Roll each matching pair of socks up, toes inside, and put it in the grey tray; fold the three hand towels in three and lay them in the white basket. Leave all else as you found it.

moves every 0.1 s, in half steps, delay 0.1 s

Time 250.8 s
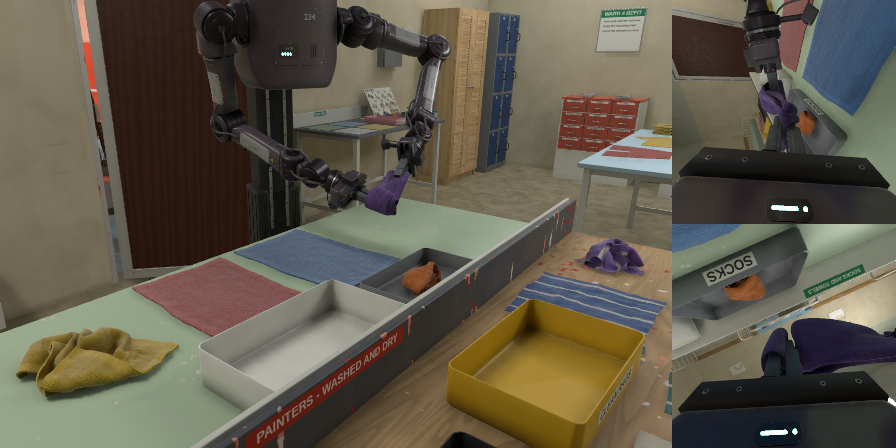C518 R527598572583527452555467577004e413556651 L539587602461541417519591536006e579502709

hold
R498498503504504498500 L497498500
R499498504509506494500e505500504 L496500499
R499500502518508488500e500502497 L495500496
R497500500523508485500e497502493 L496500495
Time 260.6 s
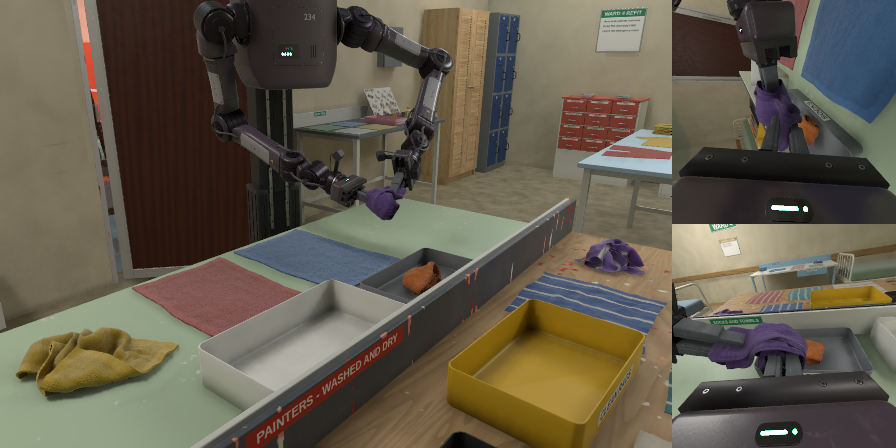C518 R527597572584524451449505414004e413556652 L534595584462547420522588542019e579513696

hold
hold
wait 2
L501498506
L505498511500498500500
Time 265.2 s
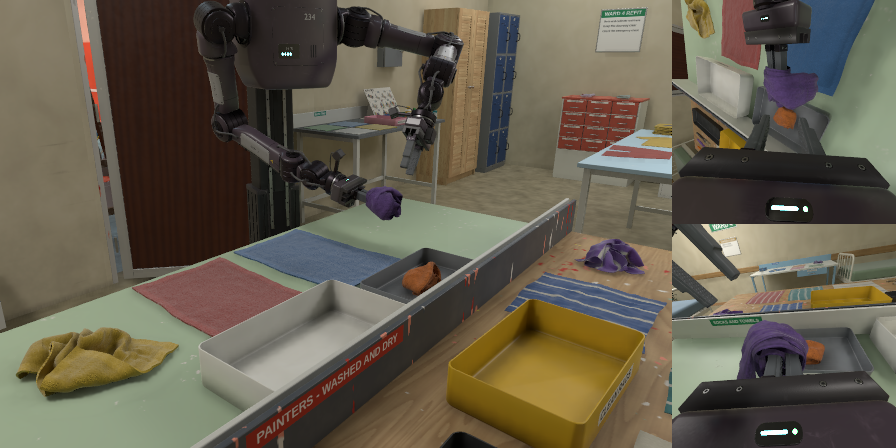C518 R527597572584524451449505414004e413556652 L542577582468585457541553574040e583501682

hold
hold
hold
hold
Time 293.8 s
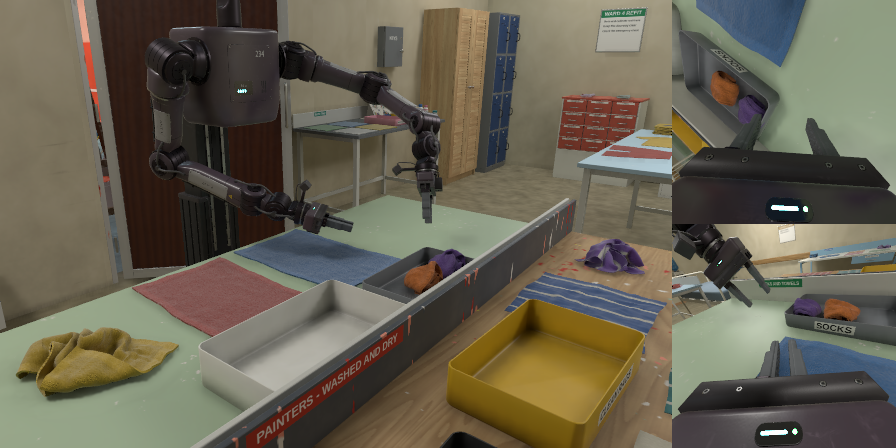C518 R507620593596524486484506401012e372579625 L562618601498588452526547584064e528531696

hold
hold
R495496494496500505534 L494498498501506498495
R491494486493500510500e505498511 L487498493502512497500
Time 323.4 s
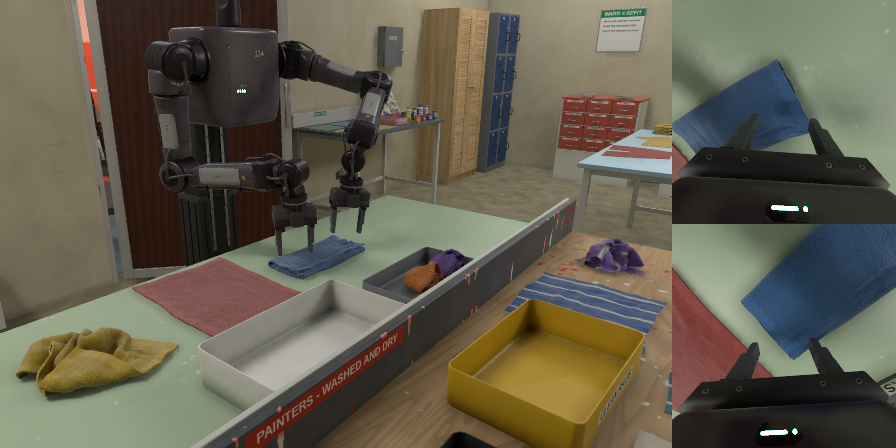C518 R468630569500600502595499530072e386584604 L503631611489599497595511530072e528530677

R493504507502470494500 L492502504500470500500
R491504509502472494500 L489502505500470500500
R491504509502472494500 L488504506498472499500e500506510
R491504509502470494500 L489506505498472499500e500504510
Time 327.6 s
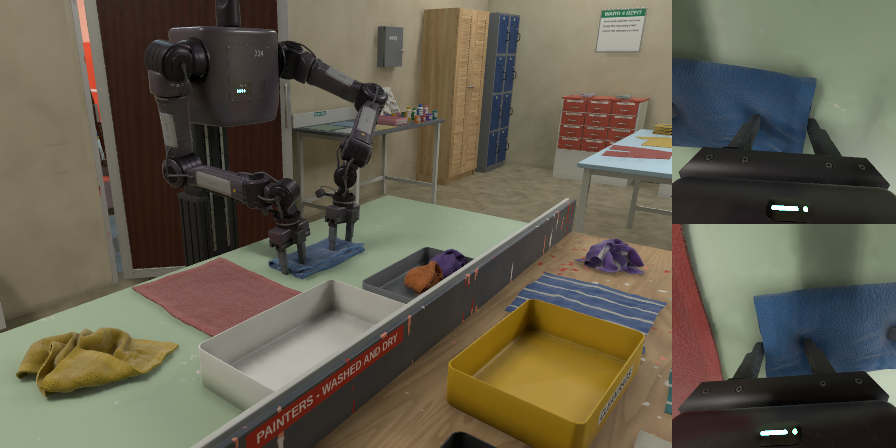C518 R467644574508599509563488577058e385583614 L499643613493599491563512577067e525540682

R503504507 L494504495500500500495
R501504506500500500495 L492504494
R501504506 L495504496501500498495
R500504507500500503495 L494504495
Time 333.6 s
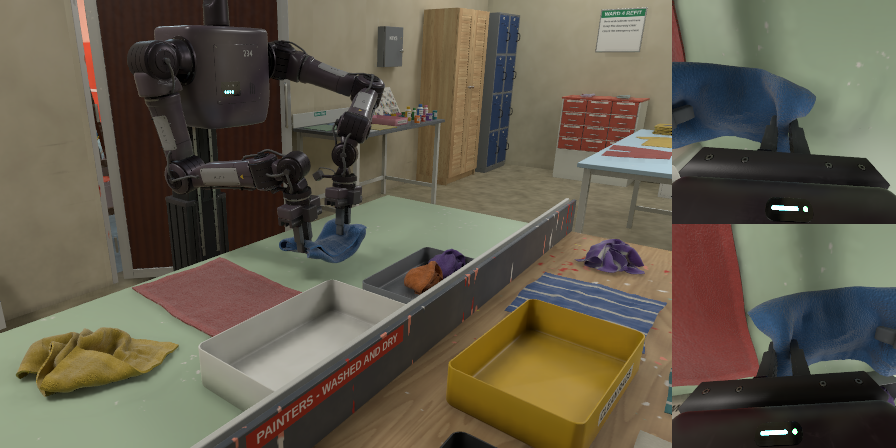C518 R475623553510599506563489577017e390582593 L499623583497599488563511577014e518531659

B509441500
B510438500
B510436500
B510436500
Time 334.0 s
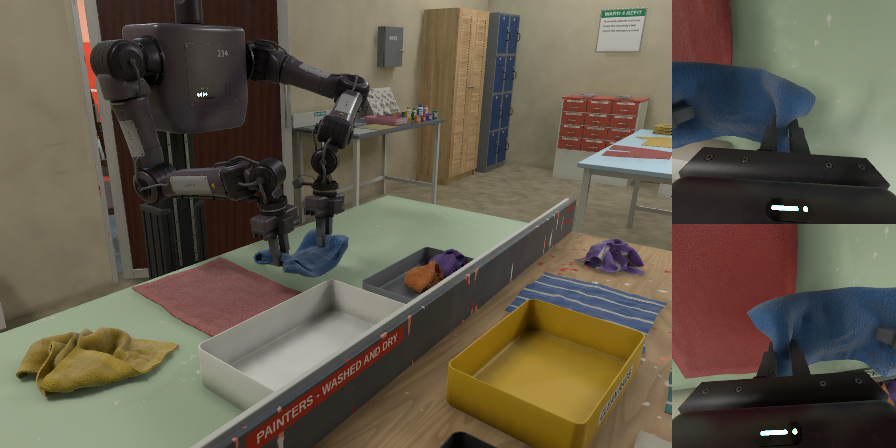C518 R461623530510599506563489577017e377582570 L486623561497599488563511577014e505531637

B509437500
B509441500
B509445500
B508451500
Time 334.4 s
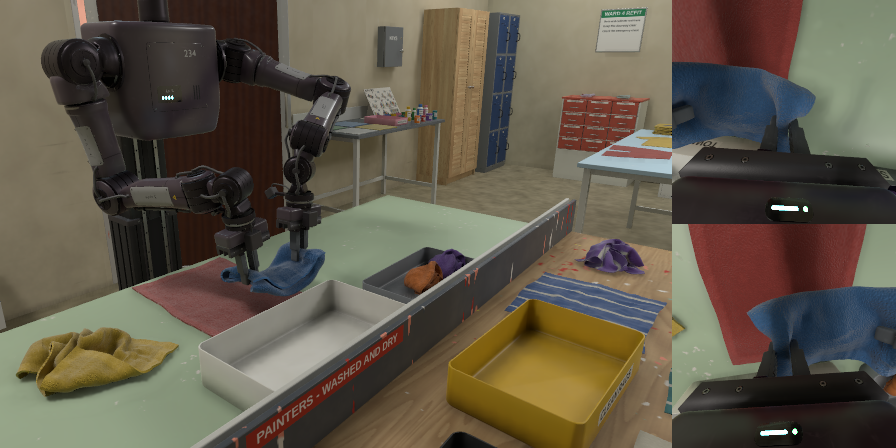C518 R447623506511599507563488577017e363582546 L471623536497599489563511577014e491531612

B507458500
B505466500
B504474500
B503483500
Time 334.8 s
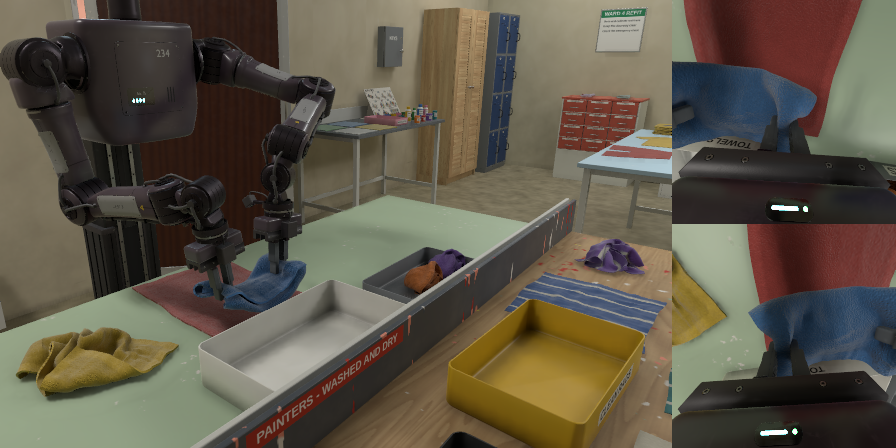C518 R437623488511599507563488577017e353582529 L461623519497599489563511577014e481531596

B501492500
hold
hold
hold
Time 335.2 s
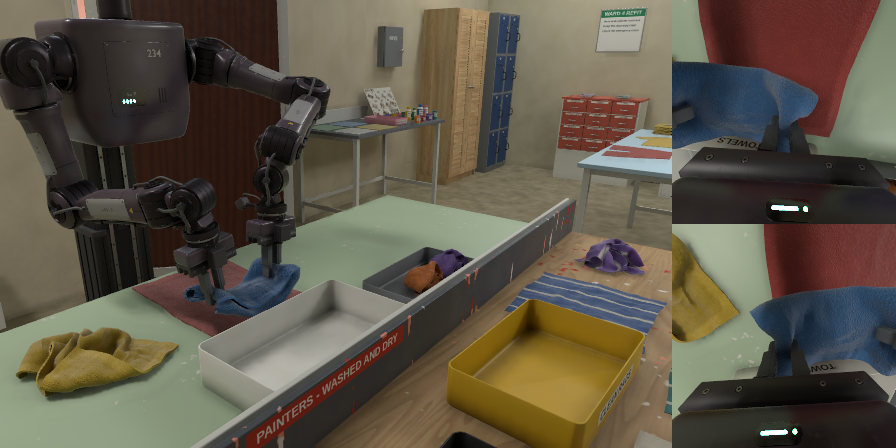C518 R435623485510599507563488577017e351582525 L459623515497599489563511577014e479531592

hold
L497498498
hold
hold
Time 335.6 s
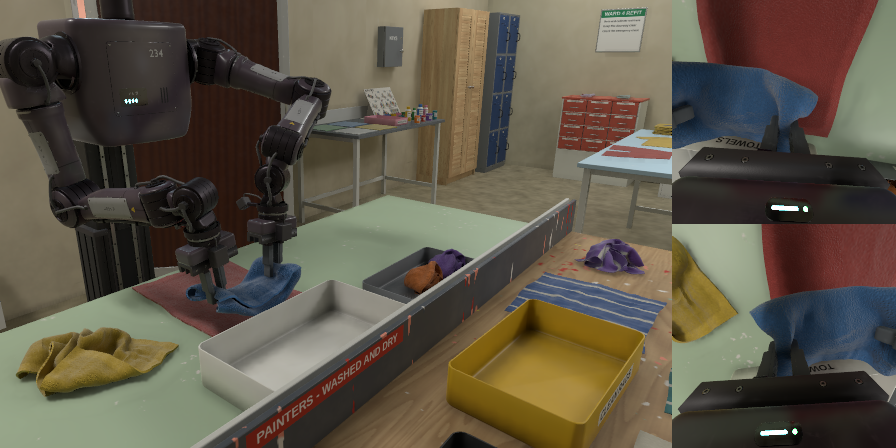C518 R435623485510599506563489577017e351582525 L459623515497599488563511577014e479531592

hold
R500488500497500498500 L501488498497500498500
R504476498495500494500 L505476494495500494500
R509466491493502490500 L511466485491498491500
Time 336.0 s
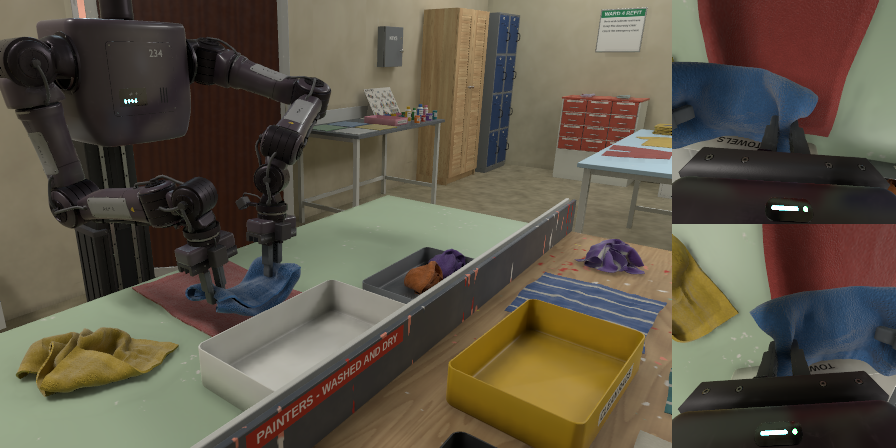C518 R435622485511599506563489577017e351582525 L459622515497599487563511577014e479531592

R517462483489502487500 L519460477490498490500
R529464470493500490500 L532464466491500491500
R542470456496500495500 L540472455495500494500
R548482448498500496500 L546482447
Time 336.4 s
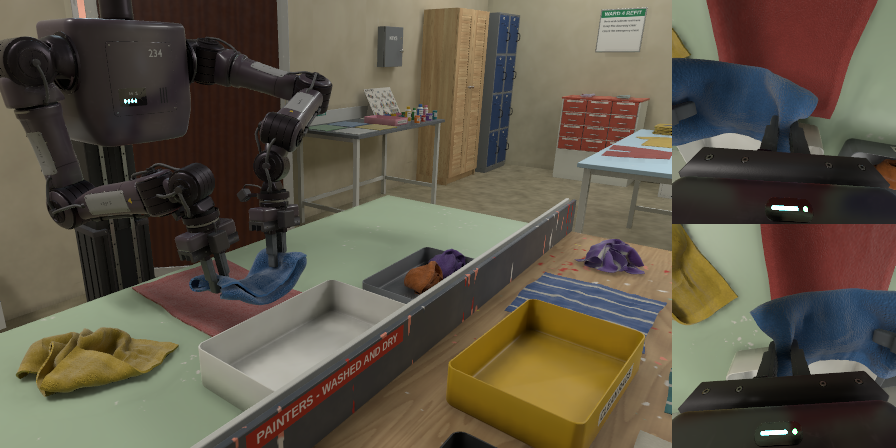C518 R439614481519598500563488577017e352582523 L464614510504598481563512577014e480528592

R545490444 L546492447
R542494446500500500500 L542496449e488486449
R540494448 L540496448502500501500e482486443
R541496451502500501500 L539496449
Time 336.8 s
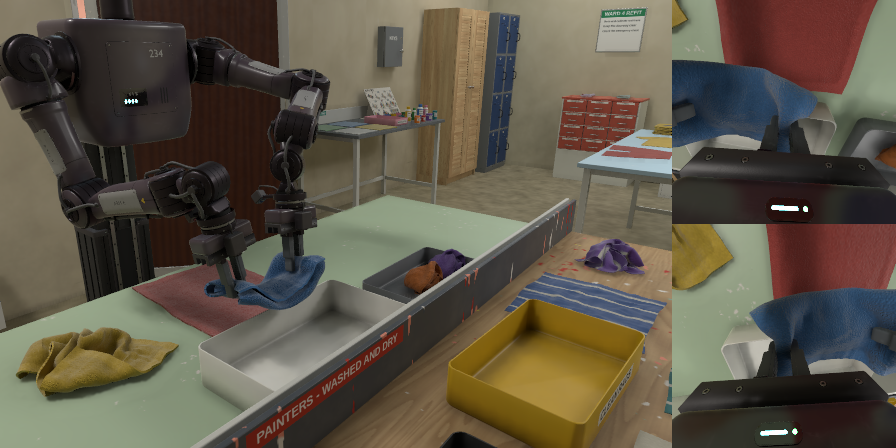C518 R450612469520598499562488577017e363579515 L474612498505598480563512577014e478526583

R542498452502500504500 L541498453502500501500
R547502452 L547500455502500501500
R547504455 L548504458502500501500
R545506461500500500500 L544508463502500501500
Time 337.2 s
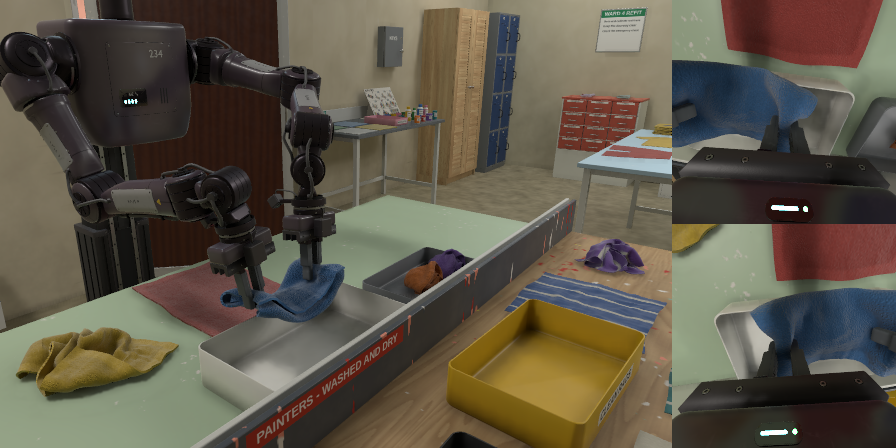C518 R460612458517598501563488577017e375572505 L484612487503598482563512577014e472524570

R539506467 L541508471
R526504477500500500500 L530508482501498498504
R517502487 L519500491
L507494497498500499500
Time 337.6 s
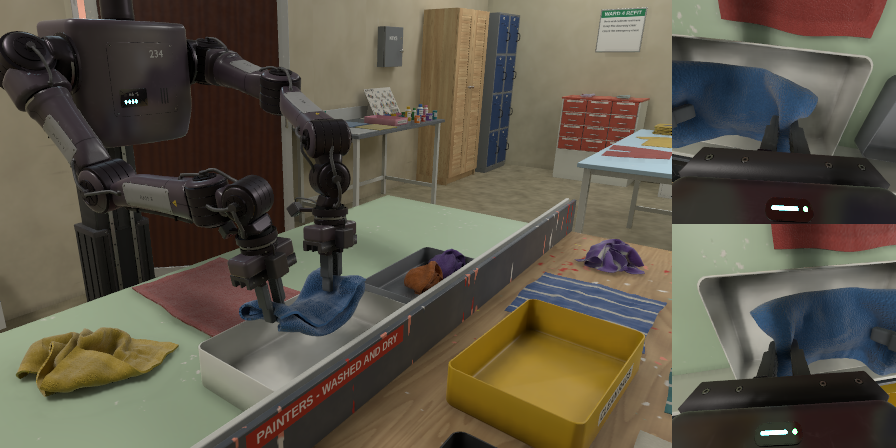C518 R469614450517599502563488577017e382565498 L494615479501599483563512577014e460524555

hold
R498498503
hold
hold
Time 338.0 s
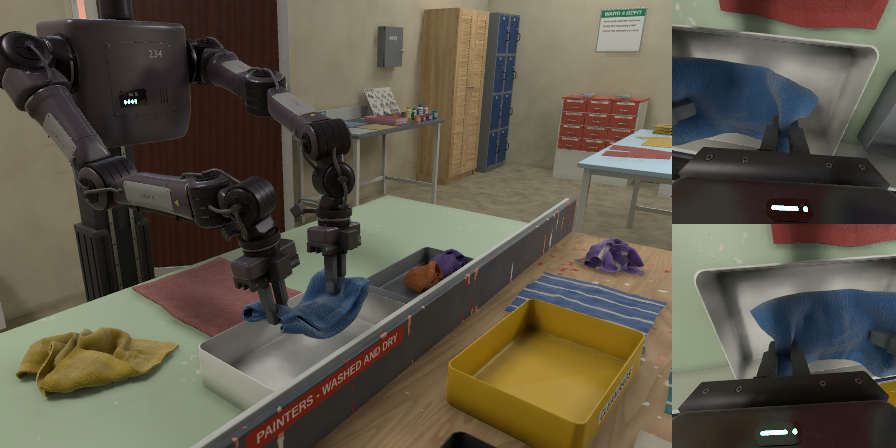C518 R470614449517598501563488577017e383564497 L495614478502598483563512577013e455525550

hold
hold
hold
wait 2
R498496503
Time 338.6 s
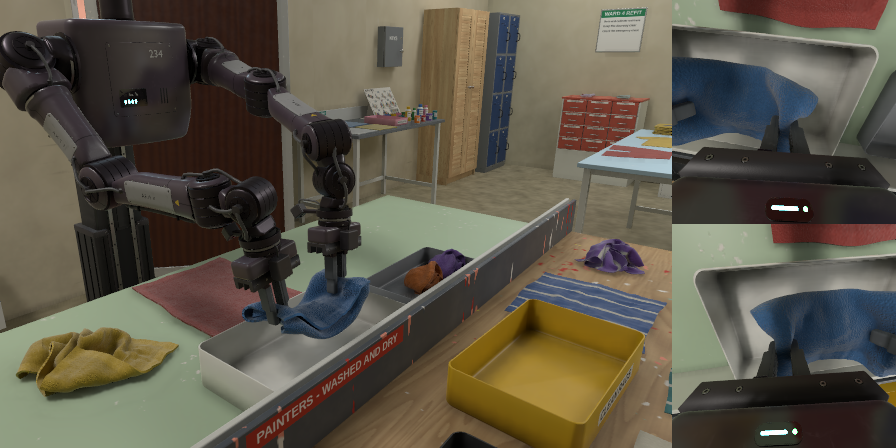C518 R471614449517599501563488577017e383564497 L495615478502598483563512577013e455525550

R499496504
hold
R498498503
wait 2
R498500503 L493498510e498502499
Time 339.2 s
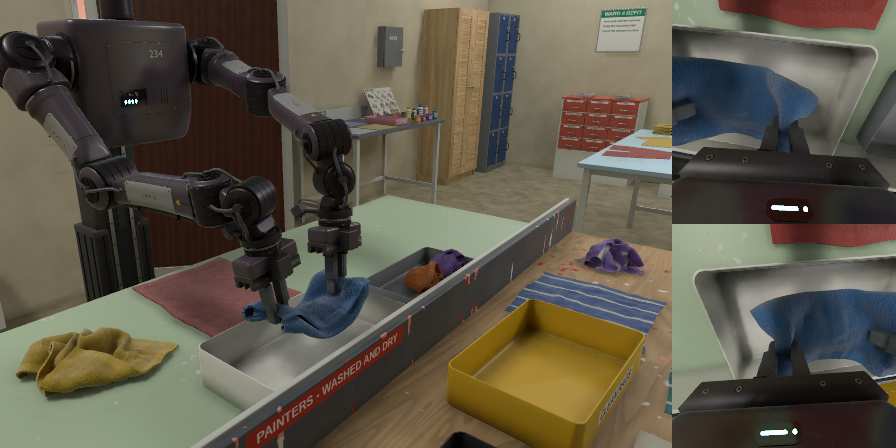C518 R471614450517599501563488577017e383564497 L495615478502598483563512577013e455525550

R498510503e506504495 L493510510e498512499
R498526503e506520495 L496524509e495528496
R497540500e506532495 L496538509e489542492
R497550500e505534494 L495548506e479550488
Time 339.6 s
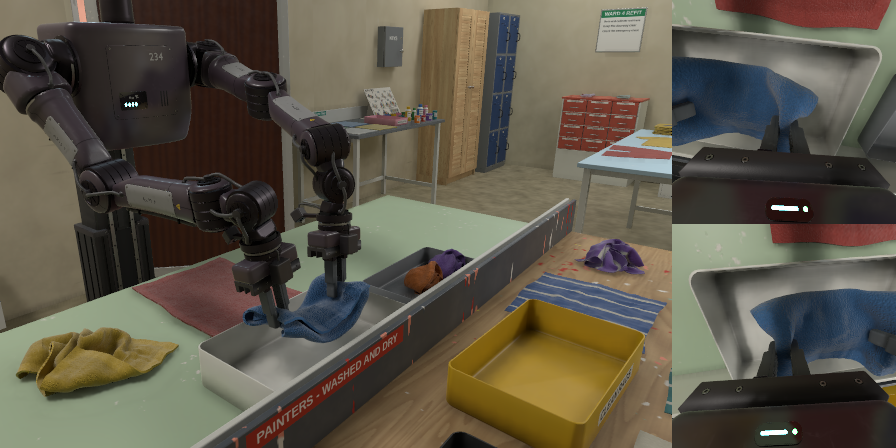C518 R471617450517599501563488577017e383566497 L495618478502598483563512577013e455527551

R499544502e505532494 L493544507e483548490
R497536500e506532495 L493534507e494542495
R499534502e506532495 L495534511e497542498
R498536503e506534495 L495534511e498542499
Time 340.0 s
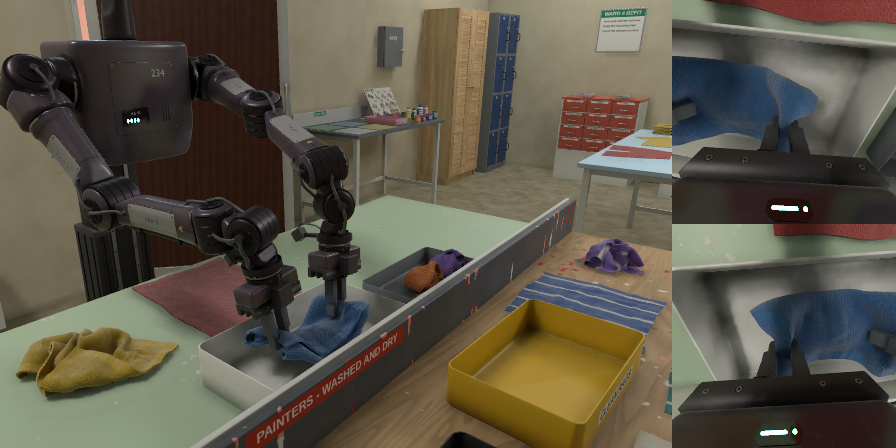C518 R471628450517599501563488577017e383575497 L495628478502599483563512577013e453537549

R498538503e506534495 L494536508e497544498
R499538502e506534495 L496536509e498542499
R499536502e506534495 L494534508e500542500
R499526502e506534495 L494526508e510536507
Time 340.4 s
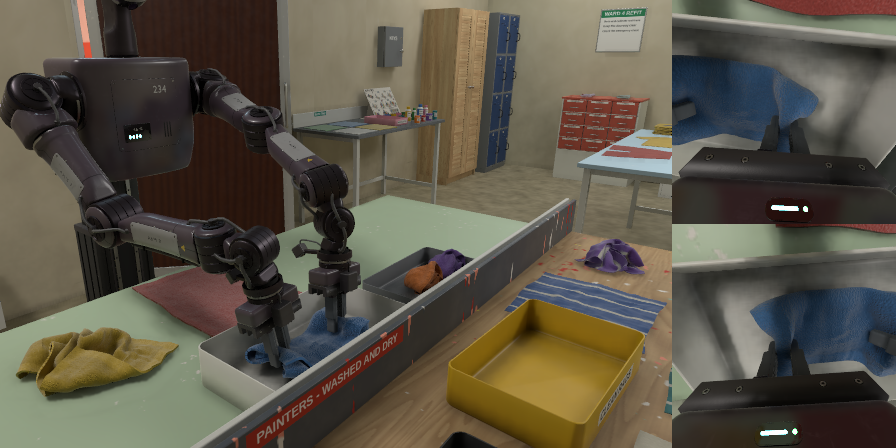C518 R471637450517599501563488577017e384584497 L495637478502598483563512577013e453546549

R498512503e506518495 L494512508e508520506
Le498508499
hold
hold
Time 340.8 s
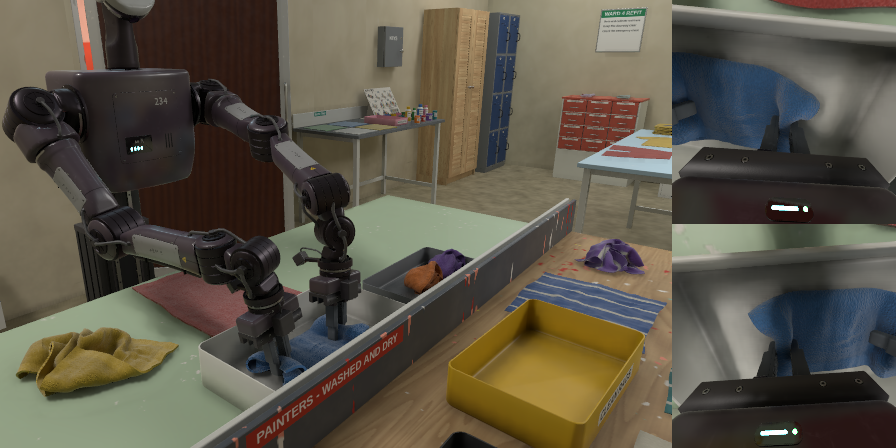C518 R471640450517598501563488577017e384590497 L495640478502598482563513577014e455550551

R497500500
R497500500500500500540 L493500510500500500540
R499500502500500500540 L493500510500500500540
R499500502500500500540 L493502510500500500540
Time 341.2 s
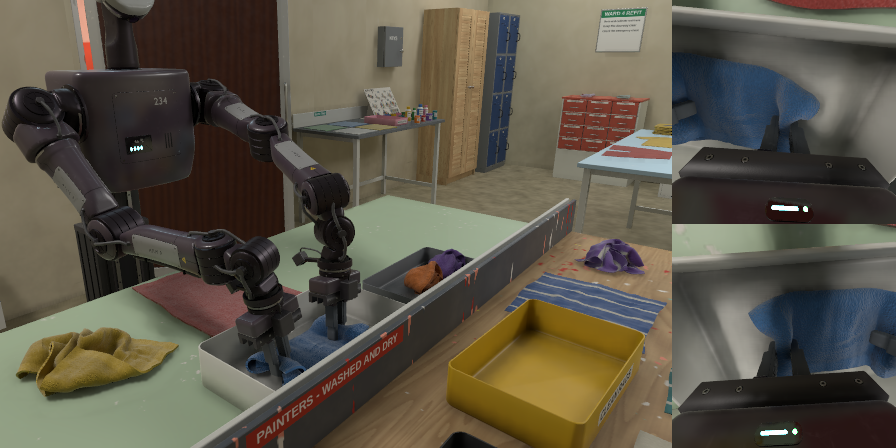C518 R471640450517598501563488577017e384590497 L495640478502598482563513577014e456550551

R499498502500500500540 L493500507501500498540
R498498503500500500540 L493500507501500498540
R498498503500500500529 L493500507500500500540
L494498508500500500539
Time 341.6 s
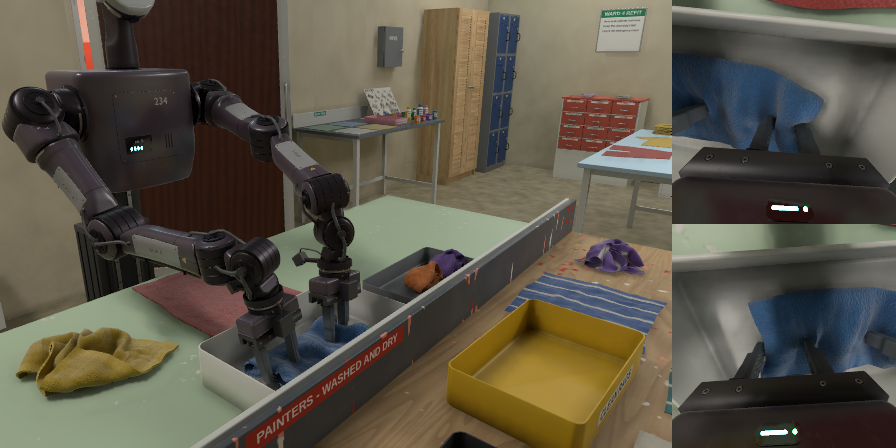C518 R471641450517599502563488577063e384590497 L495641478502599483563512577039e456551551

hold
hold
hold
hold
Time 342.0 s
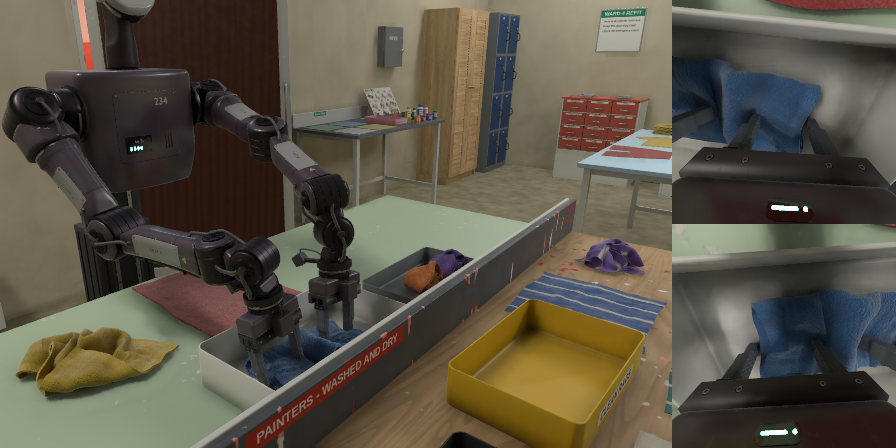C518 R471641450517599502563488577078e384590497 L495641478502599483563512577074e455551551

hold
hold
R496498499 L496496512
R492498494 L499496514
R488498489 L503498520
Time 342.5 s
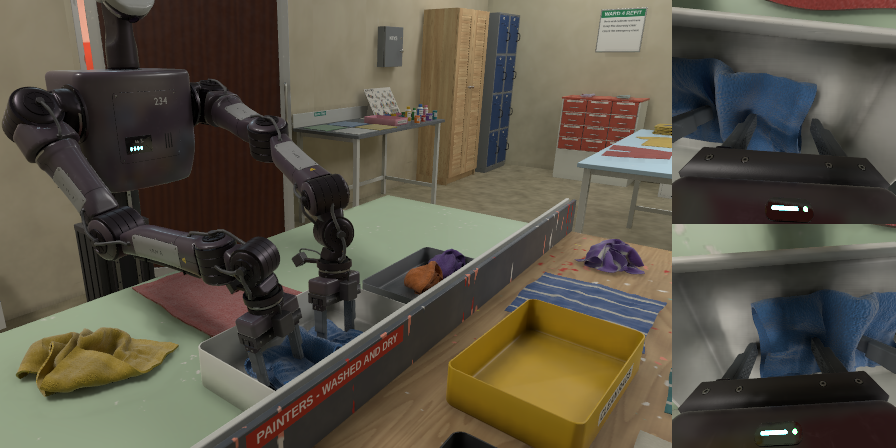C518 R470641450517599502563488577078e384590497 L495641478502599483563512577078e456551552

R485498487 L508496523
R483498485 L510496524
R483496485 L510496524
R485496487 L508496523
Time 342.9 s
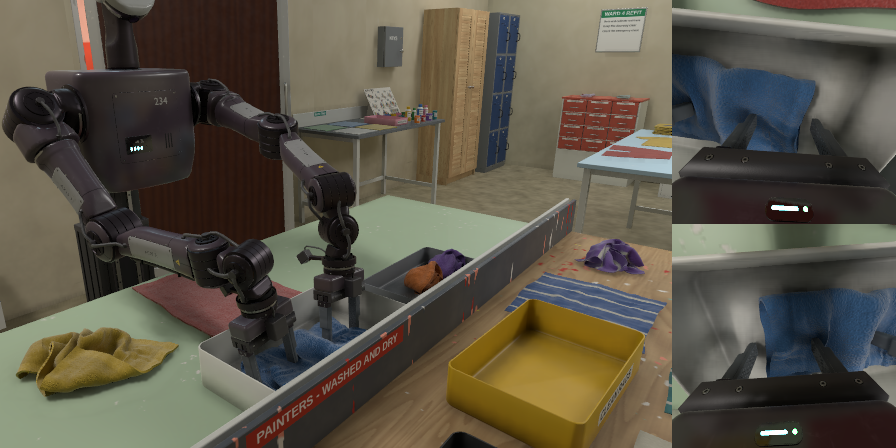C518 R468641446517599502563488577078e383590496 L498641481502599483563512577078e461550556

R488496489 L506496519
R490498493 L501498516
R494498495 L499498512
L497498508
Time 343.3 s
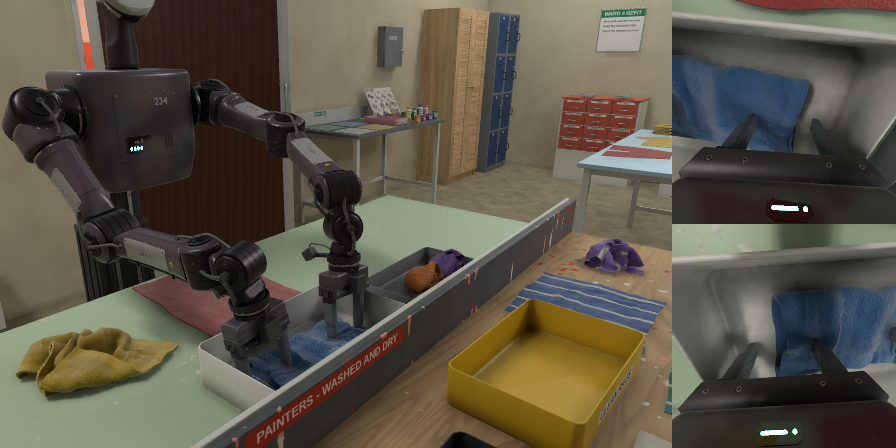C518 R466640444517599502563488577078e382591495 L500640485502599483563512577078e465550560

R497498500
hold
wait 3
L495496506
L494496508
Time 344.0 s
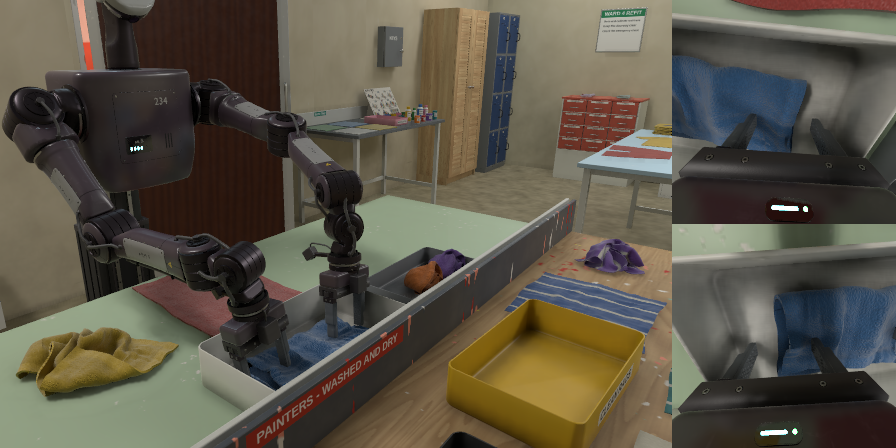C518 R465640443517599502563488577078e382591495 L500640485502599483563512577078e465550560

L496496509
hold
hold
hold
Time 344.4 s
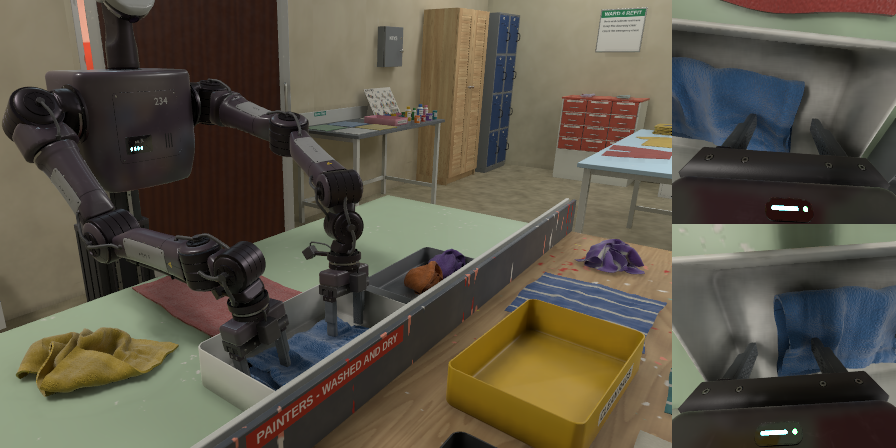C518 R465640443517599502563488577078e382591495 L500640486502599483563512577078e466550561

R497500500499500502500 L495500504503500500500
R497502500496500505500 L495506506506500499500
R497504500494500508500 L493514510510500500500
R499506502495500511500 L494506505510500497500
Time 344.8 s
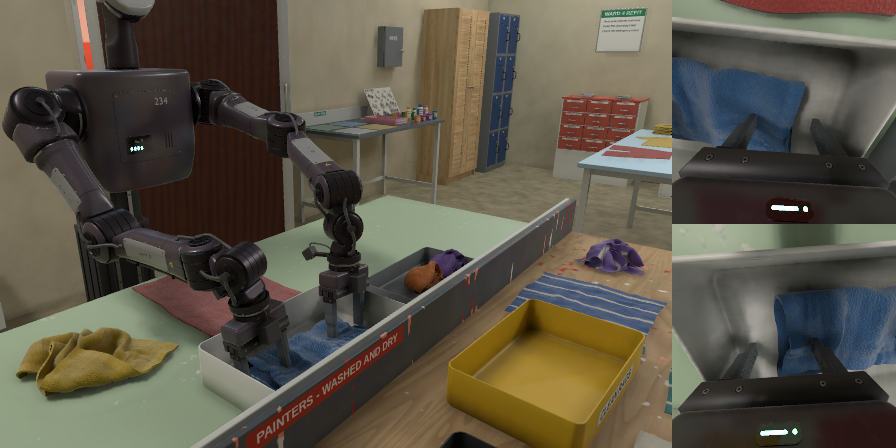C518 R465641443515599501563490577078e382590494 L500641486502599485563510577078e464550559

R499504502497500508500 L494494501506500495500
R499502502496500505500 L495498506505500496500
L496500509504500498500
Le497500498
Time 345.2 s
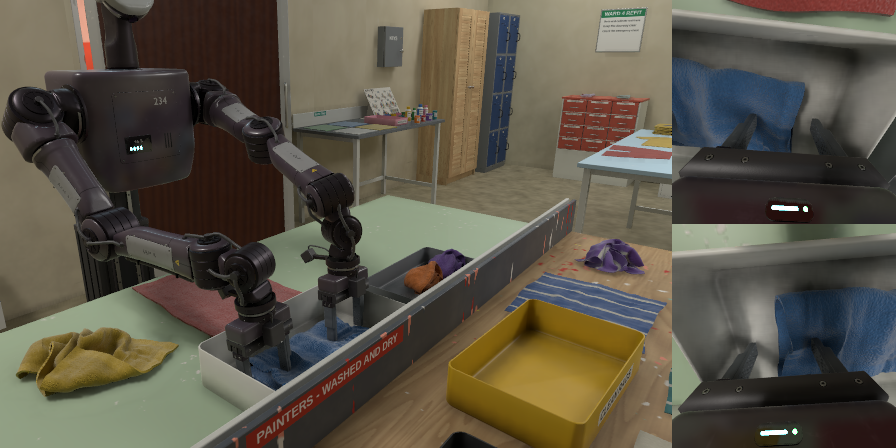C518 R465642443509600497563496577078e383589493 L500642485504599490563505577078e453551549

hold
hold
R496500499500500500495 L496502509501500498495e506500505
L497502510e513496509
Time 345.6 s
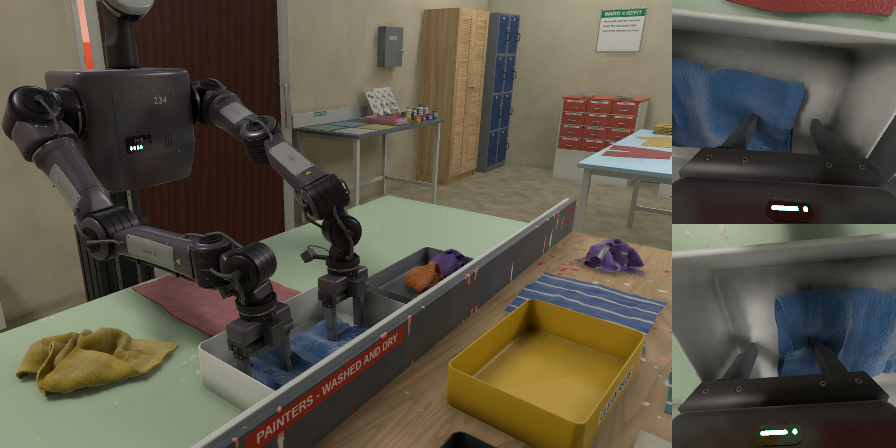C518 R465642443509600497563496577078e383588492 L500642485504600491563504577078e453551549

R494502498 L498500513500500500495e513498509
L499502514e511500505
R494500498499500502495 L499502514503500500495e505496504
R494500498 L499500514e502498501
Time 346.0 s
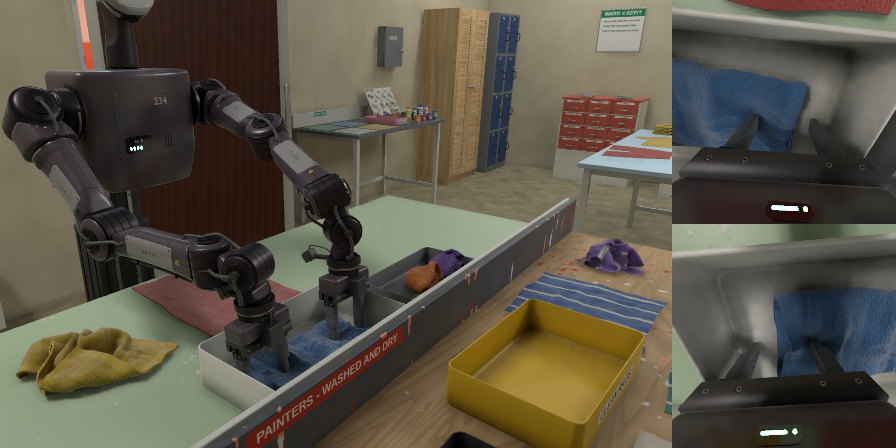C518 R465642443509600497563496577073e382589492 L501642486504599491564505577073e456550551

R495500496 L498502516e499504504
R495500496 Le499506502
L498502513
hold
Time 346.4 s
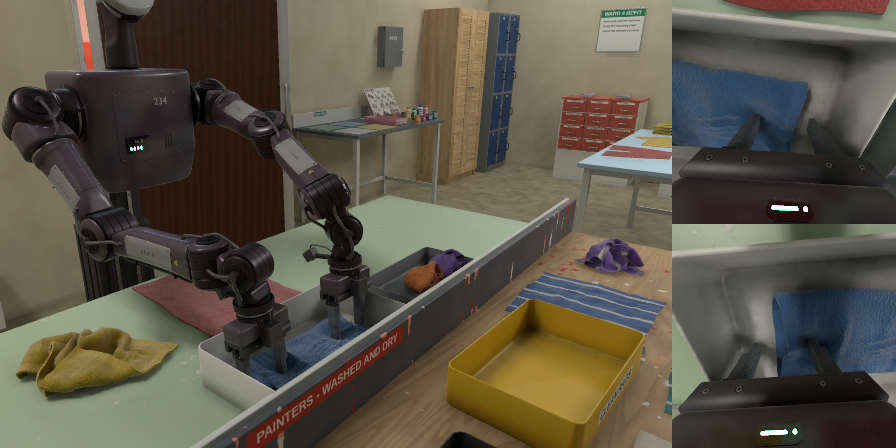C518 R464642442509600497563496577068e382589492 L501642486504600491564504577068e457549552

R496500502500500500497 L496502512500500500497
hold
R497502500500500500497
R497502500499500502497
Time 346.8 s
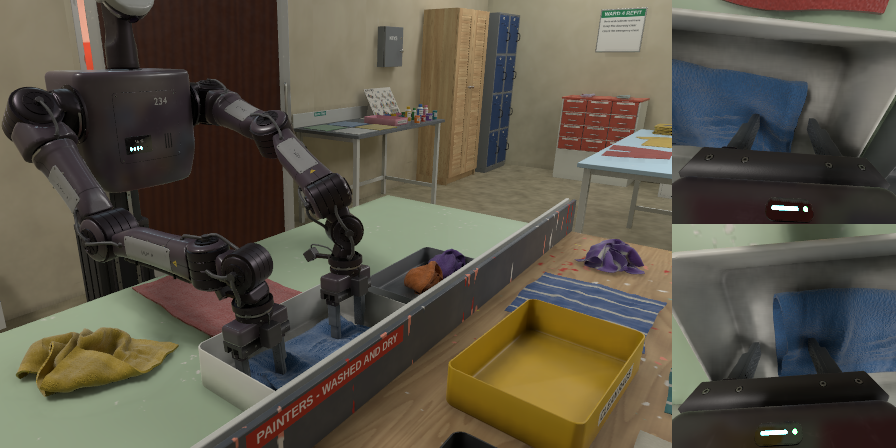C518 R464642442509600498563496577068e382589492 L501642487504600491564505577069e458548553

hold
hold
R497500500
hold
R497494500e502488497 L496494512e489504492
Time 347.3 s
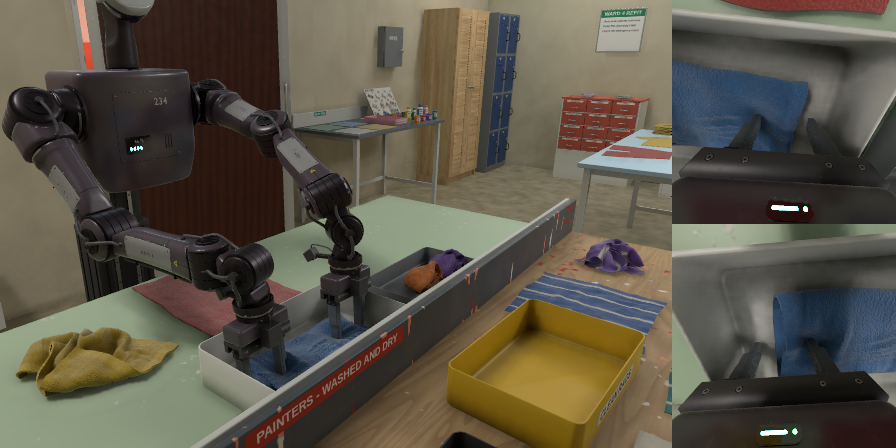C518 R464642442509600498563496577065e382589492 L501642487504599491564505577066e458548553

R497482500e502476497 L496484512e489492492
R497468500498500499500e502462494 L495472511e492476494
R496456502e504454495 L494456508e495464496
R498448503e505450496 L494446508e498456499
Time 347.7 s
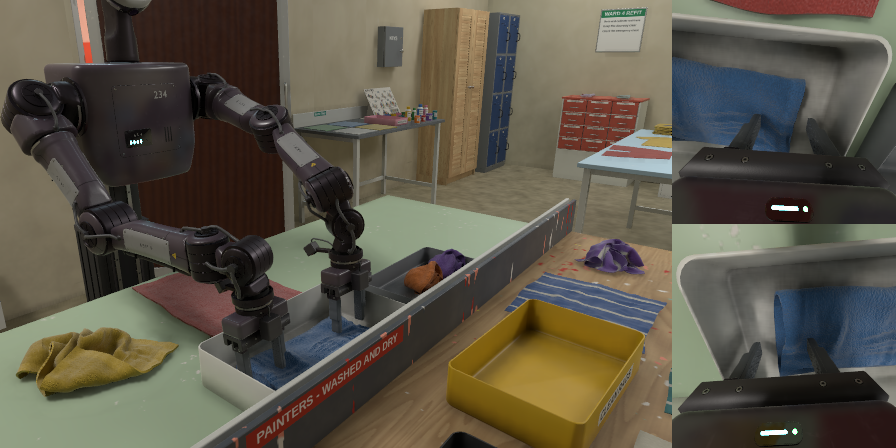C518 R464637441509600497563496577065e382585492 L502637487504600491564504577066e458545552

R499446504e508450496 L493444510e500454500
R499452502e506450495 L493452510e497460498
R499454502e506450495 L494454508e494462495
R499456502e506450495 L495456506e492464494
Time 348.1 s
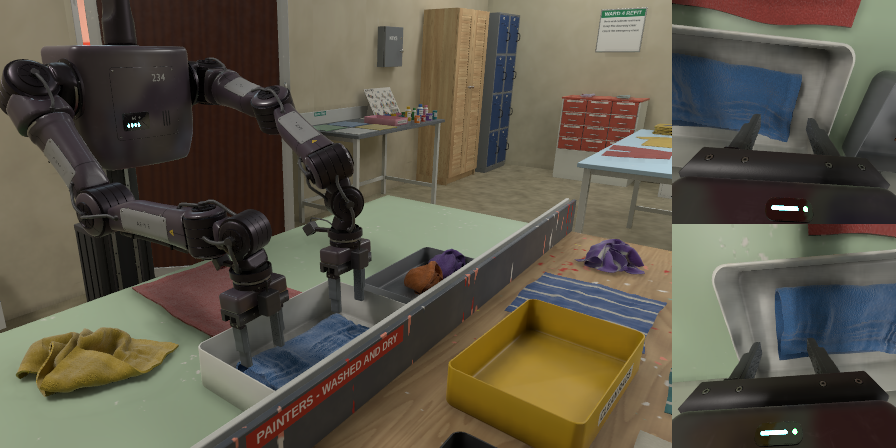C518 R464626442509600497563497577065e382576492 L501626487504600491564504577066e459534553

R498460503e506452495 L495458506e490466493
R496460502e506452495 L494460508e490468493
R496456502e506450495 L494456508e492464494
R499454502e507448493 L494452508e494462495
